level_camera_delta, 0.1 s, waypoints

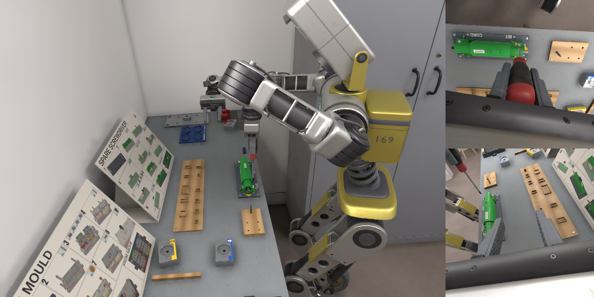R -83 566 1165, -5 47 -88, -100 0 5, 50. L 69 554 896, 0 100 0, -15 0 -99, 29. Base. Camera 758, -4 52 85, 100 7 0

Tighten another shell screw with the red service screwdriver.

R500500500 L500500500500499500493 B500500500
